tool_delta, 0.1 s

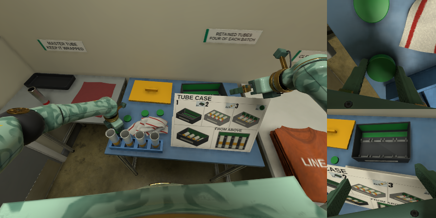R 325 384 373, -18 81 56, 96 3 28, 110. L -260 688 352, -4 100 -4, 71 0 -70, 46. Base. Camera 717, 0 81 58, 100 0 0

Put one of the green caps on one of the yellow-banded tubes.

R500500500 L506500454500501502490
